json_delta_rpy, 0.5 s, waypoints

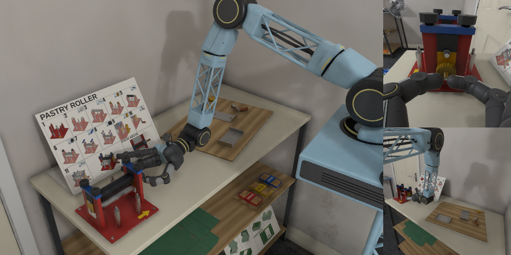R 648 346 915, 12 97 -20, 99 -12 0, 6, tips 0 -19 156, 30 123 159, 0 10 157, -30 121 161. Camera -66 1014 1707, 51 -68 -52, -80 -60 -1

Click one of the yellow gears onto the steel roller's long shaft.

{"arm": {"position": {"x": 2.7, "y": 26.0, "z": 0.3}, "grip": 0.08, "thumb": {"thumb_x": 0.0, "thumb_y": -0.6, "thumb_z": 1.2}, "index": {"index_x": 0.0, "index_y": 1.7, "index_z": -1.7}, "middle": {"middle_x": 0.0, "middle_y": 6.8, "middle_z": 3.7}, "ring": {"ring_x": 0.0, "ring_y": 4.0, "ring_z": -4.1}}}
